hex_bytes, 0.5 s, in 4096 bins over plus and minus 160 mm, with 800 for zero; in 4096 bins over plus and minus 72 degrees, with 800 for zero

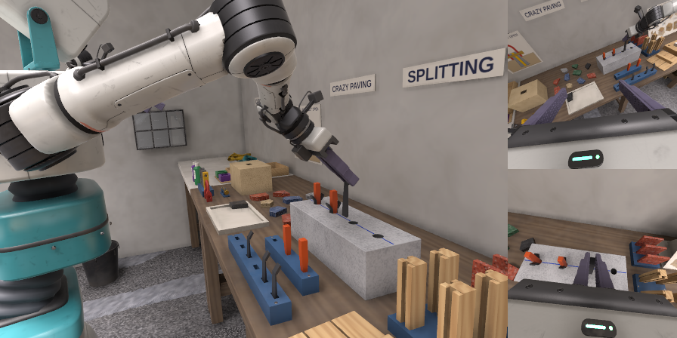R 219 174 714, 67 71 21, 29 0 -96, 13. L -315 -34 982, 81 59 3, 0 5 -100, 128. Base. Camera 399, -1 19 98, 100 7 0

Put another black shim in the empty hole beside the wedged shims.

8727FF8FD800800800EF5800800800800800800000800800800
